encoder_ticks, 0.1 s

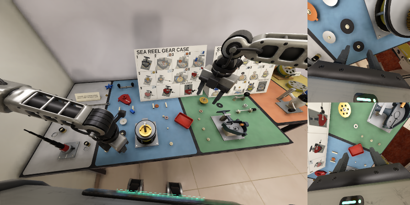R joints 100 48 -103 105 -85 83 -81, 439 -204 981, 0 0 -100, -68 -73 0, 64. L joints 83 49 -119 138 -120 71 -115, 248 166 844, 0 0 -100, -50 -87 0, 52. Torso joints 437. Base. Head 4 50. Camera 117 5 1306, 64 5 -77, 7 -100 0
3189,2589,871,3238,1084,2990,1124,64,2989,2607,689,3616,679,2858,742,52,437,0,0,2048,2094,2618

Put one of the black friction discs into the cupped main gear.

3189,2588,871,3238,1084,2990,1125,64,2986,2607,688,3612,676,2856,741,52,437,0,0,2048,2094,2618
